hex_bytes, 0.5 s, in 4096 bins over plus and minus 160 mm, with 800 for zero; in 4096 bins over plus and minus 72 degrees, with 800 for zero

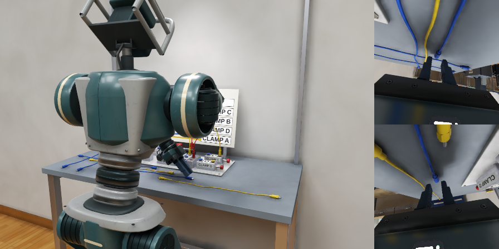R 1 429 1157, 61 74 -28, 42 0 91, 23. L -412 430 1352, -63 73 26, -38 0 -92, 23. Base. Camera 462, 0 19 98, 100 1 0

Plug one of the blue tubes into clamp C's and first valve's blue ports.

88181B8B2800800800FF38827F98AD82D7FB82EFFF800800800
